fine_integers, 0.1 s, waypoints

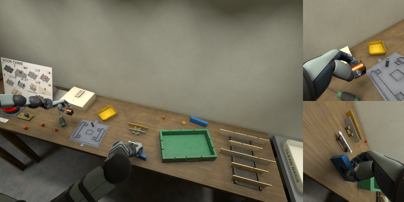R 531 -388 47, -3 -30 -95, 99 -11 0, 16, tips 13 26 104, 19 55 105, 5 55 105, -9 35 47. L 637 133 151, 1 -47 -88, -100 0 -1, 18, tips 13 -23 104, 19 -54 105, 5 -55 105, -9 -36 47. Base. Camera 122 -534 972, 67 15 -72, 26 -96 5
53115,-38766,4695,21739,19473,-3319,1611,1316,2606,10409,1946,5483,10531,498,5470,10469,-861,3533,4693,63701,13263,15059,19442,-19562,5028,1846,1254,-2303,10423,1904,-5357,10504,498,-5459,10500,-851,-3646,4681,0,0,0

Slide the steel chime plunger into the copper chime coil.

53054,-38812,4707,21720,19454,-3258,1780,1316,2506,10409,1946,5583,10531,498,5570,10469,-761,3433,4793,63623,13327,15111,19563,-19377,5030,371,1569,-5210,9213,1820,-4048,10006,401,-3950,9825,-848,-3558,4675,-29,67,1
